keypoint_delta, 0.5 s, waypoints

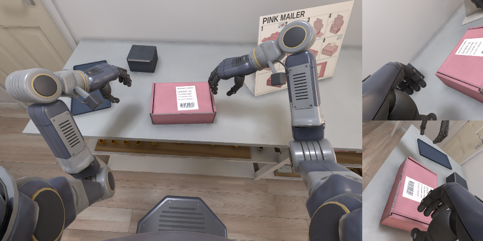R 139 420 380, -6 100 5, -98 -7 21, 30, tips 15 24 124, 21 69 125, 4 69 126, -13 70 121, -28 72 109. L -194 407 369, 13 96 24, -46 28 -85, 50, tips 15 -14 124, 21 -79 126, 4 -79 125, -12 -80 122, -27 -82 109. Base. Camera 564, 0 85 53, 100 0 0

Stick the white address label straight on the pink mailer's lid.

R573486502496502491490499504t500500500i500500500m500500499r500501500l500500500 L500500500503499504499501496t500500500r500500500l500500500
